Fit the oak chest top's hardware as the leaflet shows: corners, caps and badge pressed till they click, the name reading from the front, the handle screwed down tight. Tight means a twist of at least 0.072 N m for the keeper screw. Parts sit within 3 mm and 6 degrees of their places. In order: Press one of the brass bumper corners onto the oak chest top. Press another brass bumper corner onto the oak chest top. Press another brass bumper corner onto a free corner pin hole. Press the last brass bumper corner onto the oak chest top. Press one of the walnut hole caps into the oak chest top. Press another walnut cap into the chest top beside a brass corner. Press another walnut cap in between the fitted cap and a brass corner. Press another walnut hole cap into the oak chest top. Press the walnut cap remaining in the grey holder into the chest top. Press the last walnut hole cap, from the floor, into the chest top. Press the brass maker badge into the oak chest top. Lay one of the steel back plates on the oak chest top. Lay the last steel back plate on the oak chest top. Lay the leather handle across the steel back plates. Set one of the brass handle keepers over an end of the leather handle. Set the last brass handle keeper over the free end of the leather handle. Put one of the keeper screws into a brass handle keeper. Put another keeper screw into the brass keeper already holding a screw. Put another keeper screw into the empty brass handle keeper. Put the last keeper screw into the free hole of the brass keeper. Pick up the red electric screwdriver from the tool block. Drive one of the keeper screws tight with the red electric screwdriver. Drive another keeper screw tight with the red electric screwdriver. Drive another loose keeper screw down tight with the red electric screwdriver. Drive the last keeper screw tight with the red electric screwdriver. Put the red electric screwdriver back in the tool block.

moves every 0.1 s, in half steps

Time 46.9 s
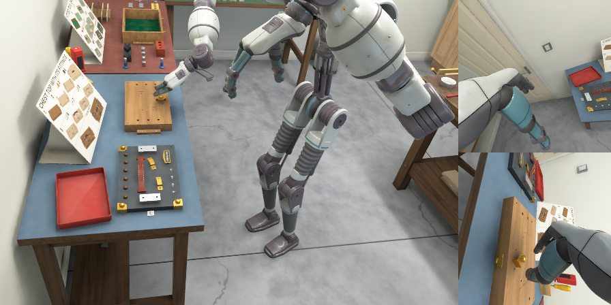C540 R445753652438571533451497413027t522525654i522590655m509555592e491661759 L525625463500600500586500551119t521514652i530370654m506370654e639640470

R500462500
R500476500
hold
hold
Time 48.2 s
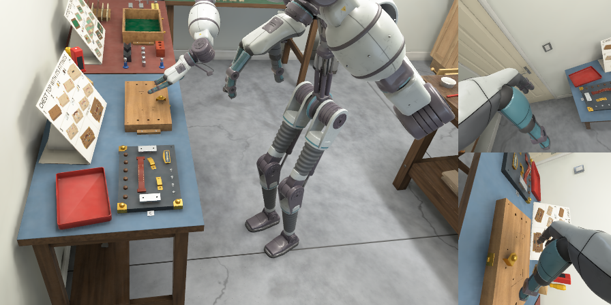C540 R445747652438572533451497413083t522488652i522628653m509555592e492658760 L525625463500600500586500551119t521514652i530370654m506370654e639640470

hold
hold
R498502501498500496500t500508501i500497501
R499502503496500491500t500511501i500494502
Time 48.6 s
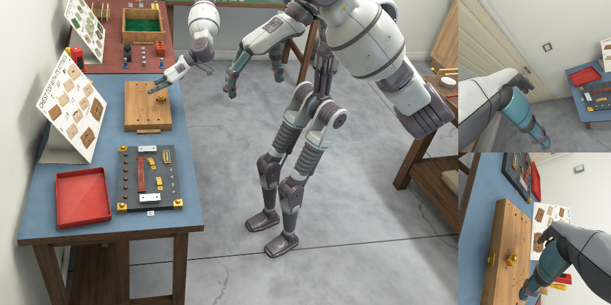C540 R445747652439572533451498413083t522488652i522629653m509555592e492658760 L525625463500600500586500551119t521514652i530370654m506370654e639640470

R497504503494500490500t500513501i500491502
R497504503493500488500t500511500i500490501
R497506503493500488500t499511500i499490500
R497504503493500488500t499511500i499490500
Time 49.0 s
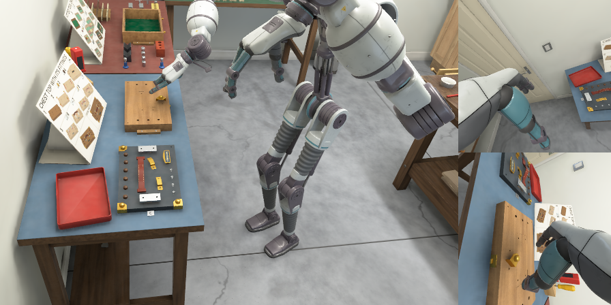C540 R445749652446579529450498413059t522505653i521615655m509555592e494656763 L525625463500600500586500551119t521514652i530370654m506370654e639640470

R497506503494498485500t500510497i500490500
R497504503494498485500t501511491i500489498
R497504503493500488500t502511483i500490493
R498506505493500488500t502509483i501491488
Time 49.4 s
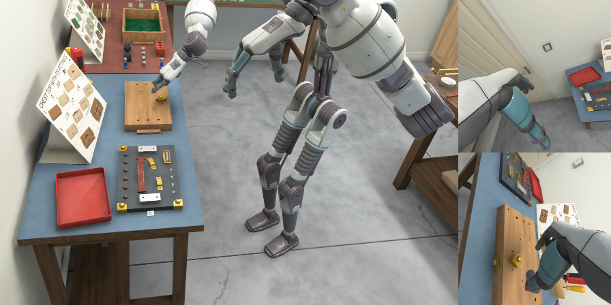C540 R444750653454585525450498413036t523521641i521600650m509555592e495654765 L525625463500600500586500551119t521514652i530370654m506370654e639640470

R498506505492500486500t502506489i503492485
R497504503492500486500t501507495i503491487
R497504503493500488500t500507499i502491493
R497506503495500487500i502490497
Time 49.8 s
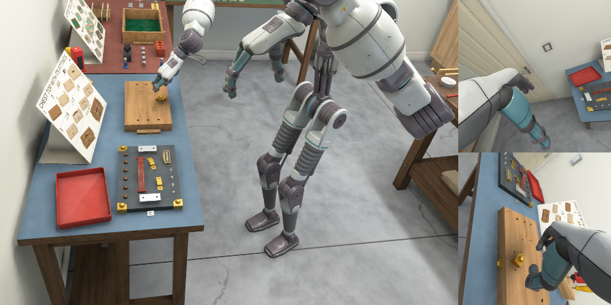C540 R444751654462590520450499413023t524529633i525589636m509555592e497652767 L525625463500600500586500551119t521514652i530370654m506370654e639640470

R497506503495498487500t500506500i501494499
R497506503492498486500t500503500i500498499
R498506505492500486500t500498499i500496499
R498506505493500488500t500497500i500499500
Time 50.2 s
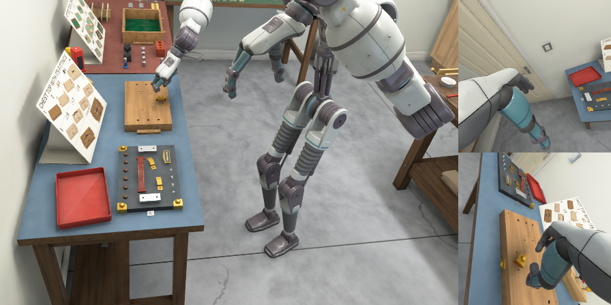C540 R444753654471595515451499413017t524531633i526583635m509555592e498651768 L525625463500600500586500551119t521514652i530370654m506370654e639640470

R497506503493500488500t500501500i500498501
R497506503492500486500
R497506503494500485500t500501500i500499500
R497506503495500487500t501504499i501495498m500500498
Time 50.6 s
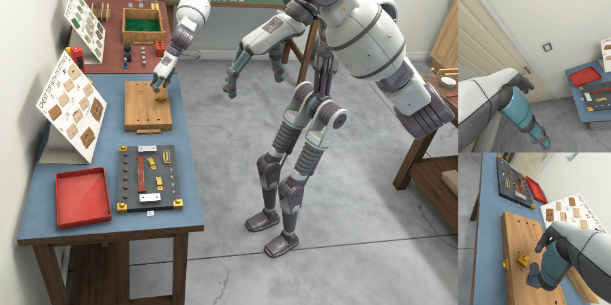C540 R444754655480597511451500413016t524532633i526582636m509555592e498650768 L525625463500600500586500551119t521514652i530370654m506370654e639640470

R497506503493500488500t500501500i500500499m500500501
R497506503493500488500t500502500i500501500
R497506503493498488500
R497506503492500486500
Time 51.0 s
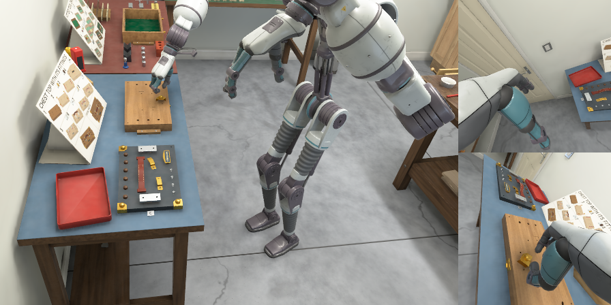C540 R444756655489599505451500413013t524534633i526582635m509555593e498649769 L525625463500600500586500551119t521514652i530370654m506370654e639640470

R497506503492500486500
R497506503495500487500
R497506503495500489500
R499504503496500491500
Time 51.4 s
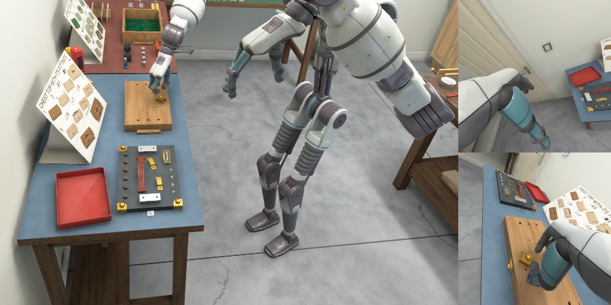C540 R444757656498600501451500413013t524535633i526582635m509555593e498649769 L525625463500600500586500551119t521514652i530370654m506370654e639640470

R499502503496500495500
hold
hold
hold
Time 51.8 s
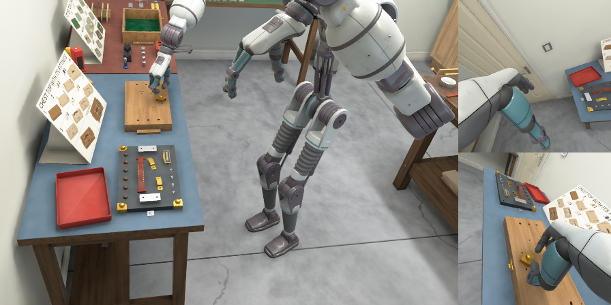C540 R444757656499600500451500413013t524535633i526582635m509555593e498649769 L525625463500600500586500551119t521514652i530370654m506370654e639640470

R502508488
R502516480501498497500
R502522480
R499520487
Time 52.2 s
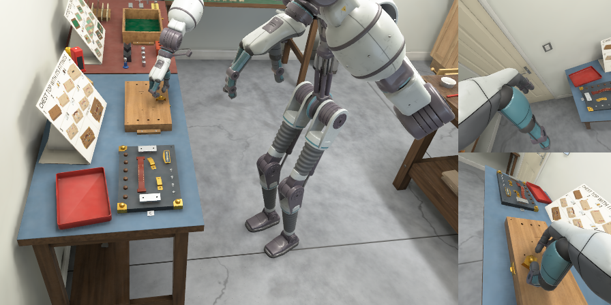C540 R444761653501600500452501412013t524535633i526582635m509555593e496651766 L525625463500600500586500551119t521514652i530370654m506370654e639640470

R501520493
R501516497
R500510500
hold
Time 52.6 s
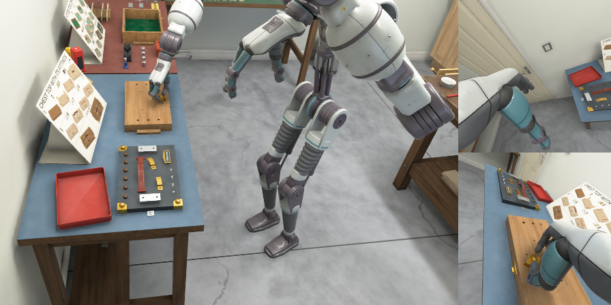C540 R444763652501600500452501412013t524535633i526582635m509555593e495652765 L525625463500600500586500551119t521514652i530370654m506370654e639640470

hold
Rt500501500i500499500
Rt500504500i501496500
hold
Rt500504500i500496500
Ri500496501
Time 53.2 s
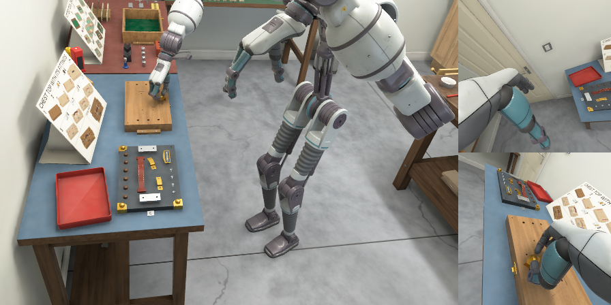C540 R444763652501600500452501412008t524538633i527578635m509555593e495652765 L525625463500600500586500551119t521514652i530370654m506370654e639640470

Ri500496501
Rt500501500i501495500
Rt500503500i501494500
Rt500504500i501495500
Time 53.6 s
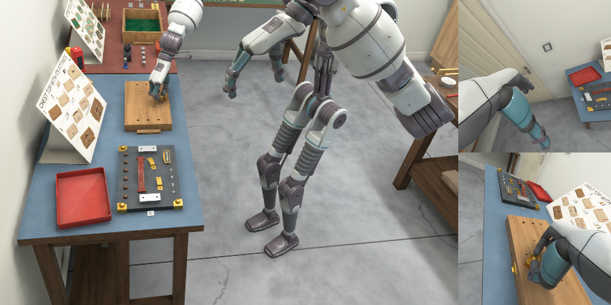C540 R444763652501600500452501412003t524540633i527572636m509555593e495652765 L525625463500600500586500551119t521514652i530370654m506370654e639640470

Rt500500499i500499500
Rt500503498i500497498m500500498
Rt500504498i500496497m500499496
R500498500t501506498i501494497
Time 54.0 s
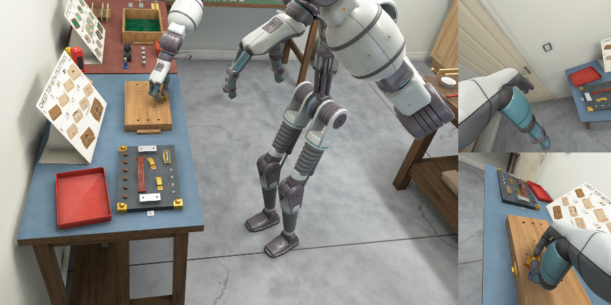C540 R444763652501600500452501412003t524540633i527572636m509555592e495652765 L525625463500600500586500551119t521514652i530370654m506370654e639640470

R500488500t501507497m500500496
R500478500i501493497m500500496
R500474500t501508497m500500496
R500478500t500507497i501494497m500500496e502486504
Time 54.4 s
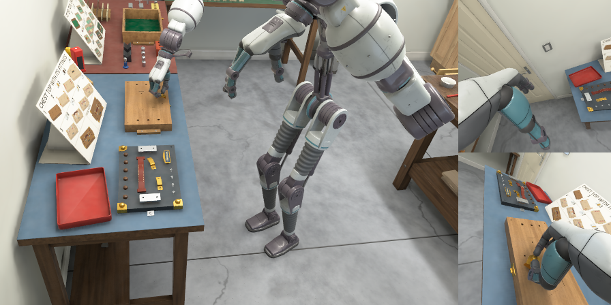C540 R444760652501600500452500412003t524540634i527572636m509554587e496651766 L525625463500600500586500551119t521514652i530370654m506370654e639640470

R500486500t500506498m500500496
Rm500500496
Rt501506498m500500496
Ri501495497
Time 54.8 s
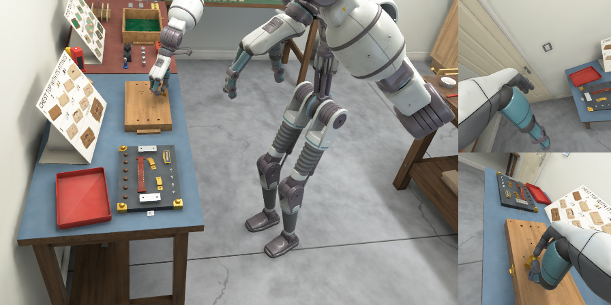C540 R444758652501600500452501412002t524540634i527572636m509554582e496650766 L525625463500600500586500551119t521514652i530370654m506370654e639640470

R500498500m500501498
R500490504500502500500
R498484512501508502500
R498488531501518502500
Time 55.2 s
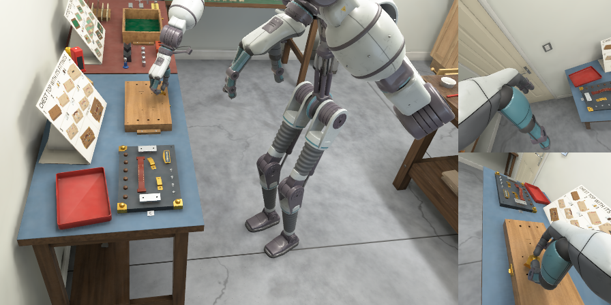C540 R444756653500600500450500414003t524540634i527572636m509555579e497649767 L525625463500600500586500551119t521514652i530370654m506370654e639640470

R499498550500528500500
R500502563498536501500
R498500568498538501500m500501499
R498502568500538500500t501507497i501493497
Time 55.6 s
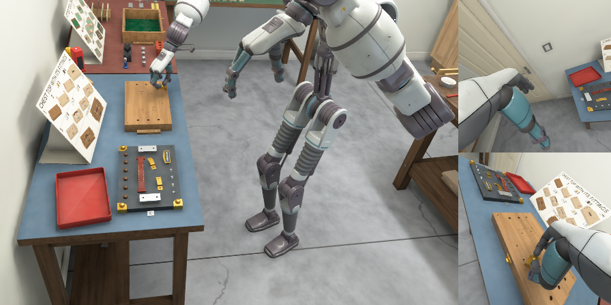C540 R444756663500600500433500426003t524540634i527572636m509555579e504646774 L525625463500600500586500551119t521514652i530370654m506370654e639640470

R498502568500540500500t501508496
R497502566500540500500t502510496i502492496
R498502568502540499500t502510495i502491495
R500502567502538499500t502511495i502490495
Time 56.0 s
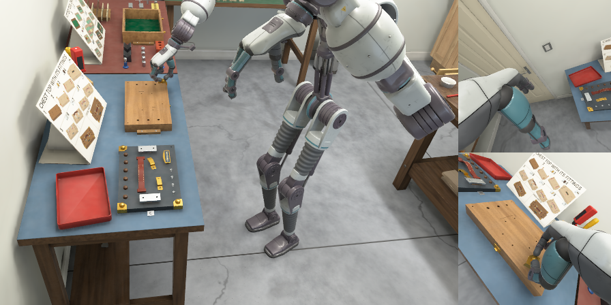C540 R443756680500600500413500451003t524540634i527572636m509556579e511642779 L525625463500600500586500551119t521514652i530370654m506370654e639640470

R500502567501538502500t501511495
R498506557501534502500
R498510546502528499500
R499520533502516499500
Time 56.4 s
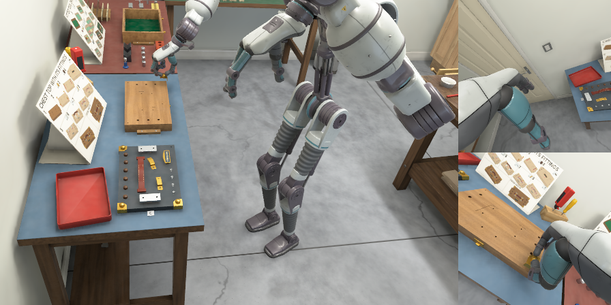C540 R443757691500600499404500472003t524540634i527572636m509556579e515640782 L525625463500600500586500551119t521514652i530370654m506370654e639640470

R498524522t501508496i501492496
R500518511t501506497i501495497
hold
hold
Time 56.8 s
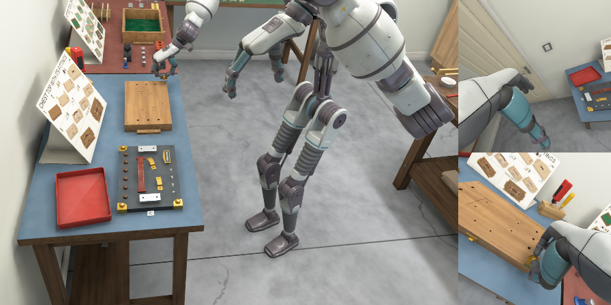C540 R443761695500600500403500477003t524540634i527572636m509556579e515640782 L525625463500600500586500551119t521514652i530370654m506370654e639640470

hold
hold
hold
R500502500
R498504501499502498500
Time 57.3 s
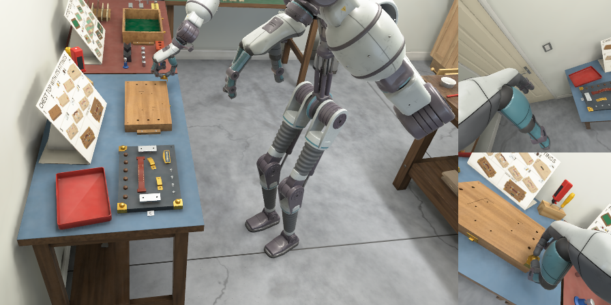C540 R443761695500600500403500477003t524540634i527572636m509556579e515640782 L525625463500600500586500551119t521514652i530370654m506370654e639640470

R498506501499504498500
R500504500497504499500
R500506500
R500506500500502500500
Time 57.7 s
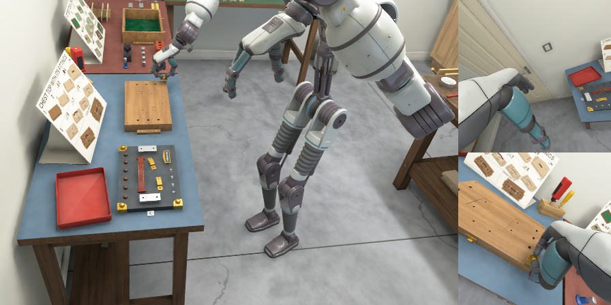C540 R443762695501600499402501479003t524540634i527572636m509556579e515640782 L525625463500600500586500551119t521514652i530370654m506370654e639640470

R500508500500502500500
R500508500
R499510498
R499510498
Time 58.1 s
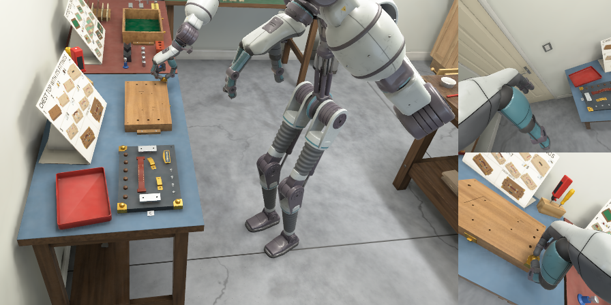C540 R443764695501600499402501480003t524540634i527572636m509556579e514641781 L525625463500600500586500551119t521514652i530370654m506370654e639640470

R499510498
R500508500
R500506500
R500504500
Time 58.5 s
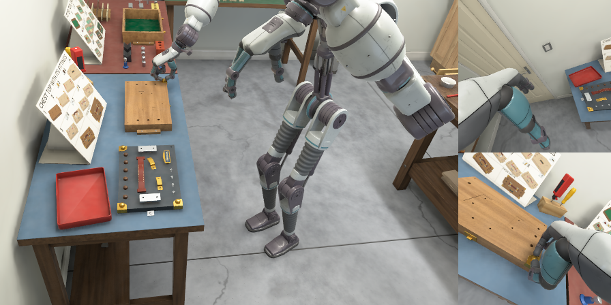C540 R442766695501600499402501480003t524540634i527572636m509556579e513642781 L525625463500600500586500551119t521514652i530370654m506370654e639640470

hold
hold
hold
R500504500
R500508500
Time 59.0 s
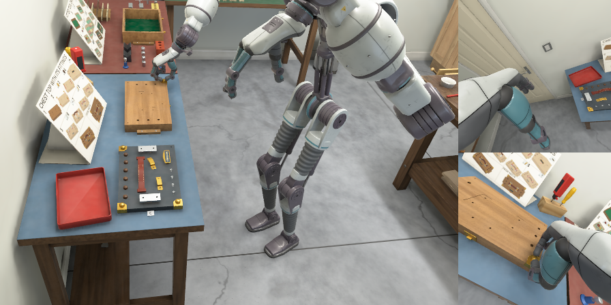C540 R442766695501600499402501480003t524540634i527572636m509556579e513642781 L525625463500600500586500551119t521514652i530370654m506370654e639640470

R500510500
R500510500
R500510500i501494497
R500510500t501507498i501492497
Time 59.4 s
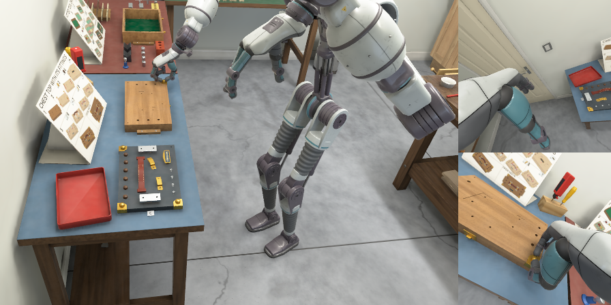C540 R442767695501600499402500480003t524540633i527572636m509556579e512643780 L525625463500600500586500551119t521514652i530370654m506370654e639640470

Rt501508497i501492496
Rt501507497i501493497
R500506500t501502499i501498499
R500500500t500499500i501500500
R502490499i500501500
R500478496
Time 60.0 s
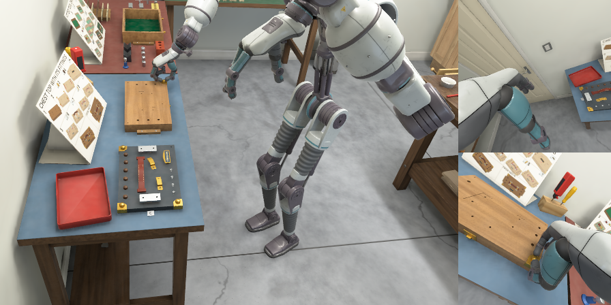C540 R442767695501600499402501480004t524540633i528572635m509556579e512642780 L525625463500600500586500551119t521514652i530370654m506370654e639640470

R497472482
R493476464t500497500i499505500m500499506
R487488432500498500500t500494500i499509500m500500507
R480498404500496500500t500494500m500500507
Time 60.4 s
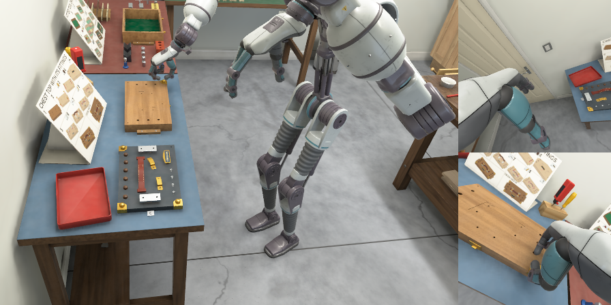C540 R441762687501600498402500479009t524537633i527577635m509555583e510644778 L526625463500600500586500551119t521514652i530370654m506370654e639640470

R478502390502496499500t500497500i499505500m500500507e430538442
R477502388502496499500m500499506
R476498386501494502500m500499506
R483500388
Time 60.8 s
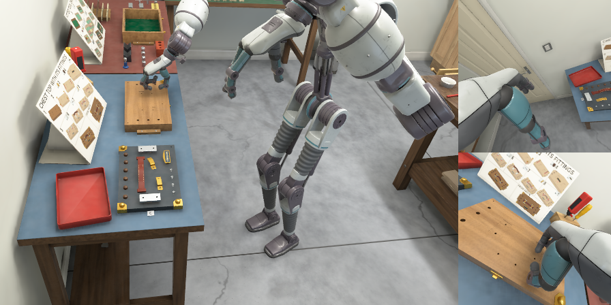C540 R436762664501600499403501476014t524534633i526582635m509555591e495652765 L525625463500600500586500551119t521514652i530370654m506370654e639640470

R482500390501496502500
R479502387500496500500
R479502387500496500500e441528416
R479502387501494502500
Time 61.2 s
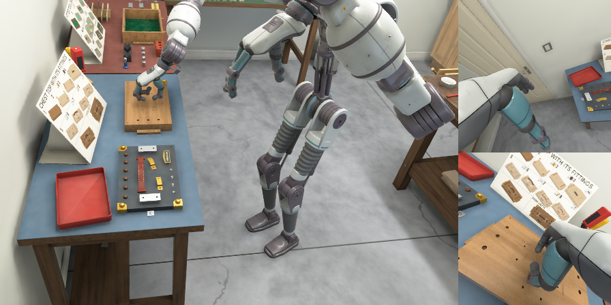C540 R432763640501600499404501473014t524534633i526582635m509555593e483660749 L525625463500600500586500551119t521514652i530370654m506370654e639640470

R478500390
R480500389500496500500
R480498389500496500500
R480500389499494503500e462518405
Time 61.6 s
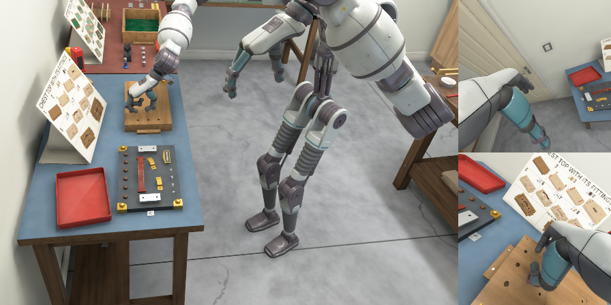C540 R427763616502600500405501470014t524534633i526582635m509555593e473666729 L525625463500600500586500551119t521514652i530370654m506370654e639640470

R480502389e466516404
R480500389501496502500e472518401
R480500389501496502500e475518400
R480500389499496503500e480514400
